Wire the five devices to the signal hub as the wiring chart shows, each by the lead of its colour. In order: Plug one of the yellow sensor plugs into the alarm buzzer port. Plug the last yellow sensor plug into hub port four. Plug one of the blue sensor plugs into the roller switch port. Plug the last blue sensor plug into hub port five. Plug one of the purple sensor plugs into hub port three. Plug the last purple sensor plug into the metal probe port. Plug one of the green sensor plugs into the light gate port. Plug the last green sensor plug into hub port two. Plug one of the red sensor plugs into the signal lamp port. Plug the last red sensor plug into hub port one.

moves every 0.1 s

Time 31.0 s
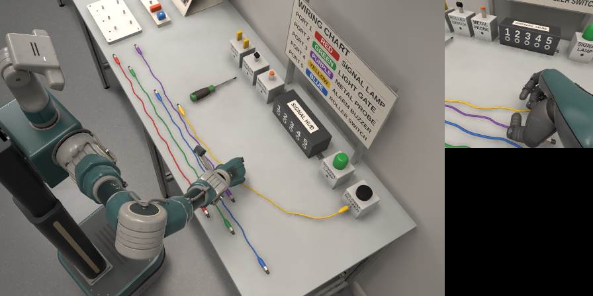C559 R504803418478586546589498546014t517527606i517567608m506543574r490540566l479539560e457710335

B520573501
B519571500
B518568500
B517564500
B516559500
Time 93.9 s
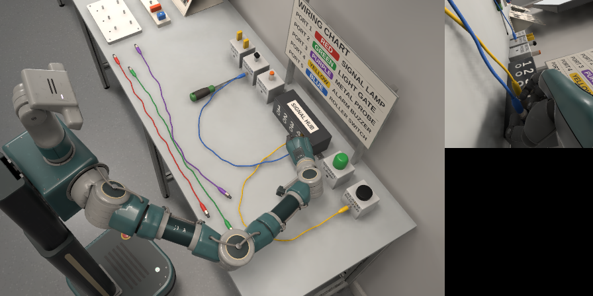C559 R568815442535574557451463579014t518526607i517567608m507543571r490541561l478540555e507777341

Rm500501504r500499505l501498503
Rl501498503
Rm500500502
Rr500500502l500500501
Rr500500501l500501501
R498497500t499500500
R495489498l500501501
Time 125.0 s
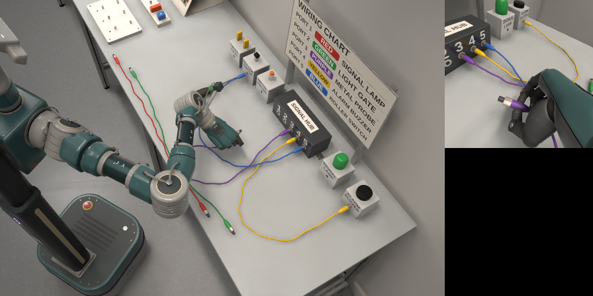C559 R511805447529591530570502428002t519534606i518557608m506545562r490543556l478542551e466750369

R535497459500516499500e493492488
R532498464499514500500t500507497i502492496
R525498472499511500500
R516498480499507500500
R507498490500504499500t500508496i501491495
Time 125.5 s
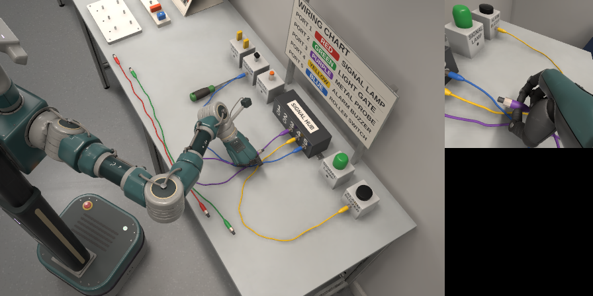C559 R529805428535591522550502413002t518534606i519557608m506545562r490543556l478542551e464748365

Rt500507497i501492496
hold
hold
hold
B503503500
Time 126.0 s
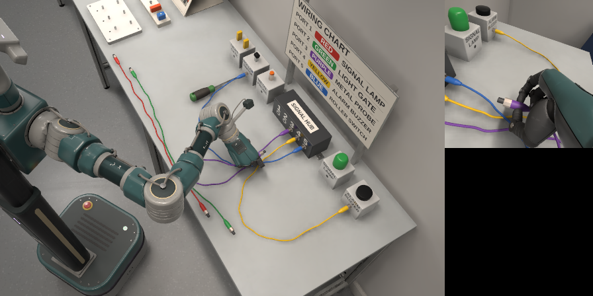C559 R529805427536591522549502413002t518534606i520557608m506545562r490543556l478542551e464748365

B509510500
B518520500
B527531500
B535540500
B540547500
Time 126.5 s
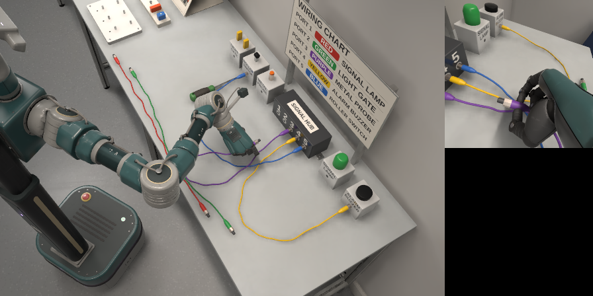C559 R525804441536591522549502413002t518534606i520557608m506545562r490543556l478542551e459747379

B543550501
B543551501
B542550500
B540546500
B535540500
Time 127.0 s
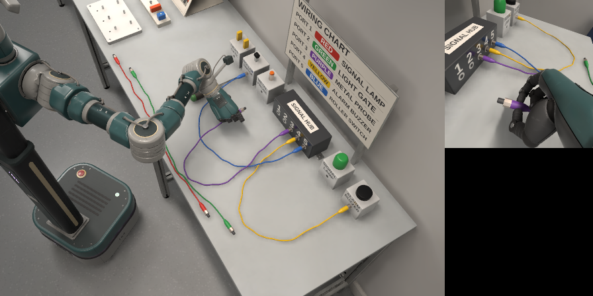C559 R514804473536591522549502413002t518534606i520557608m506545562r490543556l478542551e449748411

B528532500
B519522500
R499499497 B510511500
hold
hold
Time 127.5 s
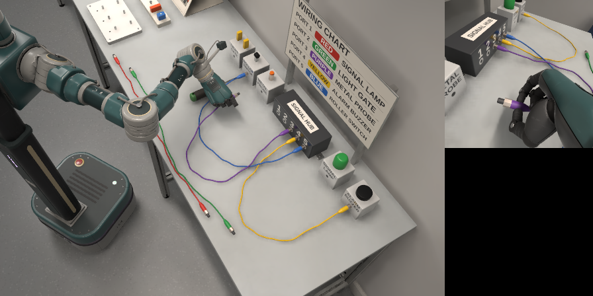C559 R510805485536591522549501413002t518534606i520557608m506545562r490543556l478542551e444747423

hold
hold
hold
hold
hold
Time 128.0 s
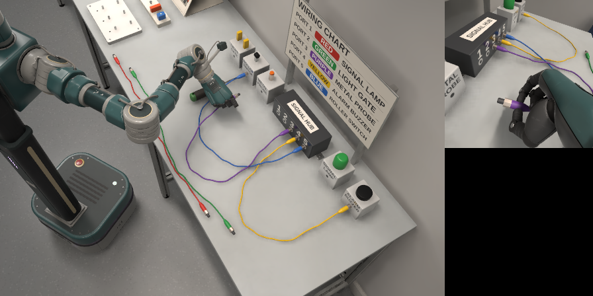C559 R510805485536591522549502413002t518534606i520557608m506545562r490543556l478542551e445747423

hold
R506505505500501500500
R513511511500503500500
R523520518499504500500
R528523521499505500500t502507497i500492495
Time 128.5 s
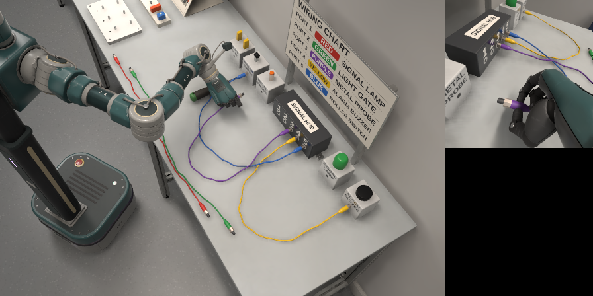C559 R515809489536591520546502411002t518534606i520557608m506545562r490543556l478542551e448753429

R528522522500505499500t502508497i500491495
R524515519500504499500t502509496i501489494
R519507514t502511494i503488493
R515502510t502513493i503487492
R509500505t501512494i502488493
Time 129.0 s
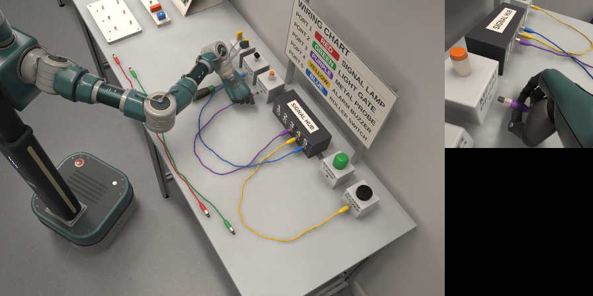C559 R528816497537591518541501409002t519534606i518557607m506545562r490543556l478542551e454764443

R503499502t500507497i501492496
hold
Ri497492495
Rt502507497i501492495
hold
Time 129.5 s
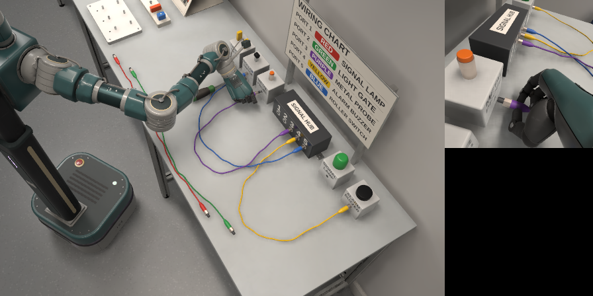C559 R529816498538591518541501409002t518534606i519557608m506545562r490543556l478542551e454764444

hold
hold
hold
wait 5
R499499499500499500500
R499499499500498500500
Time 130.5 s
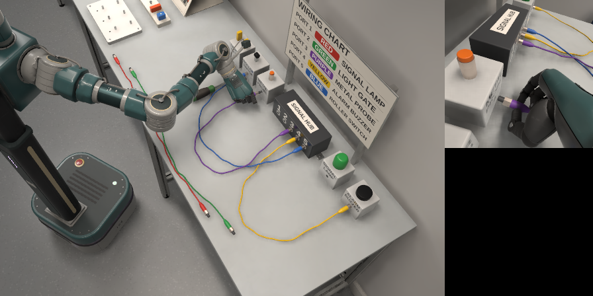C559 R529816498537591518542501409002t519534606i518557608m506545562r490543556l478542551e454764444

R500499500500498499500
R500499500500498499500
R500500500500497500500
R499500499500497500500
R499500499501497500500
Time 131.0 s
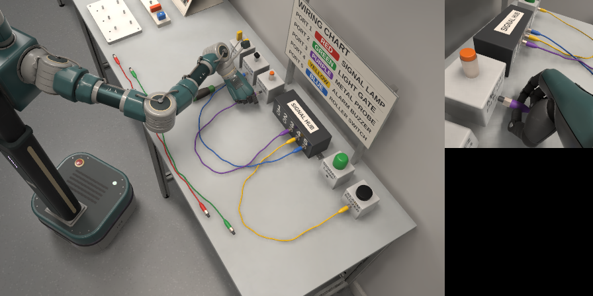C559 R529817498537591520546501411002t519534606i518557608m506545562r490543556l478542551e453763442

Rt500507497
R501499500500498499500
R502499501500498499500
R504499502
R504499503
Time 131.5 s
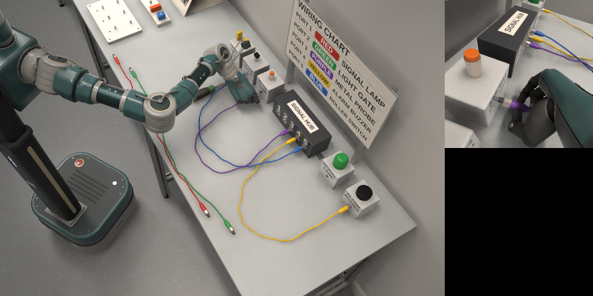C559 R531817498537590521548501413002t518534606i518557608m506545562r490543556l478542551e453763442

hold
Rt501508496
Rt501510495i502490494
Rt501512494i502488493
Rt501513493i503487492
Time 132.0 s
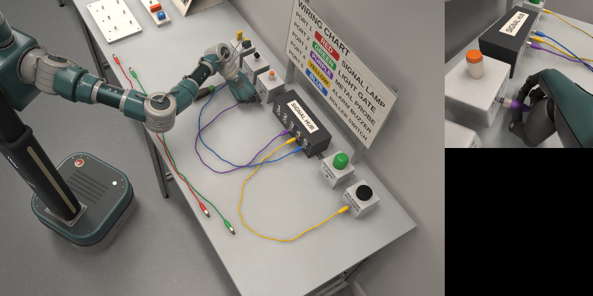C559 R531817498537590521548501412002t518534606i523557608m506545562r490543556l478542551e454764443

R501499502t502516491i502484489
R503498507t502517491i499483487
R505499507t503515492i503484490
R506500508t503516492
R506500508i504483489
